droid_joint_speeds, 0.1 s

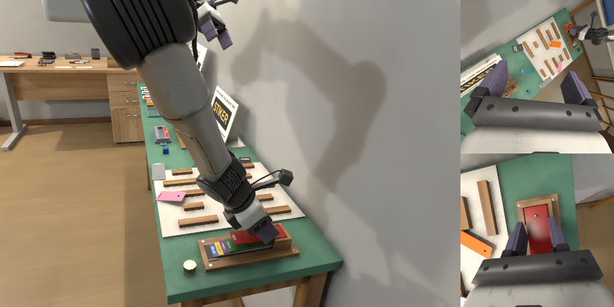R joints 27 75 -91 98 -28 -26 -64, 339 -485 39, 61 1 -79, 1 -100 -1, 39. L joints 39 33 -50 141 51 -84 -136, 362 35 372, 29 -61 -74, -67 -68 30, 94. Torso joints 528. Base. Camera 84 -975 465, 29 86 -42, 95 -29 6

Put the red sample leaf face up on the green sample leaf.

[0.22, 0.00, -0.22, -0.06, 0.28, 0.18, -0.14, 0.69, 0.00, -0.01, 0.00, 0.00, -0.01, 0.00, 0.00, 0.00, -0.001, 0.000, 0.000, 0.00]
